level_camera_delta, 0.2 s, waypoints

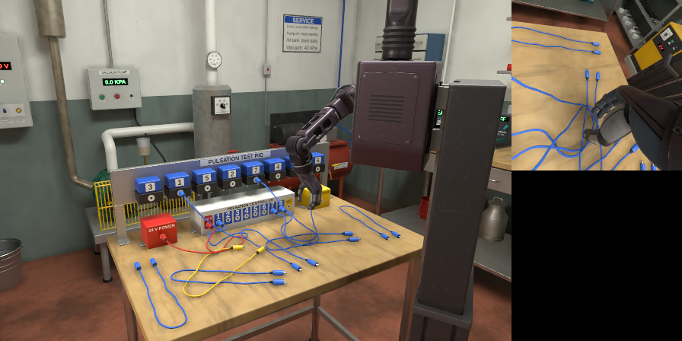R 172 459 1179, -30 93 23, 86 37 -35, 28, tips 13 19 104, 17 60 106, 3 60 106, -11 61 102, -23 61 92. Base. Camera 1414, 0 28 96, 100 0 0

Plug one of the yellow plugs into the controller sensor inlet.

R498502493500504500501t500499500i500500500m500500500r501500499l500501500 B500500500
